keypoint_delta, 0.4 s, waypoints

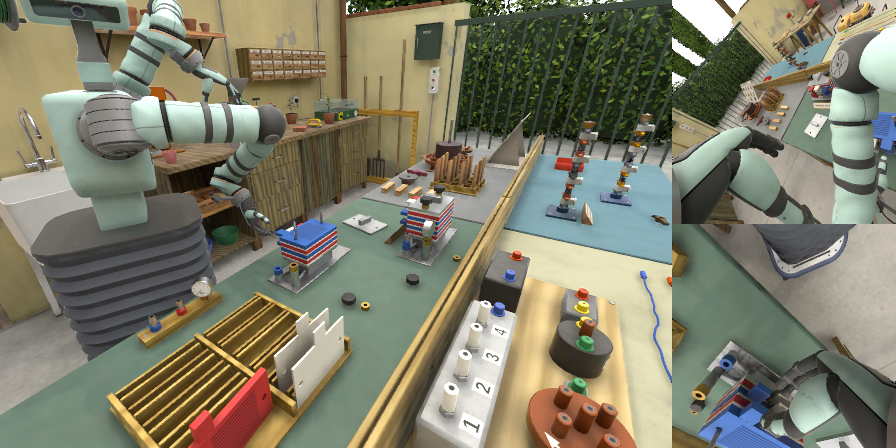R -218 418 852, 81 16 -56, -1 96 27, 30, tips 13 18 105, 18 60 105, 5 61 106. L -321 85 927, -2 100 1, -86 -1 -52, 81, tips 13 10 103, 18 -89 104, 3 -90 105. Base. Camera 537, -1 44 90, 100 3 0

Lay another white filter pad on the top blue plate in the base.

R524447440480590497445573499t500500500i500500500m499499500 L501500498500500501500500501 B500500500
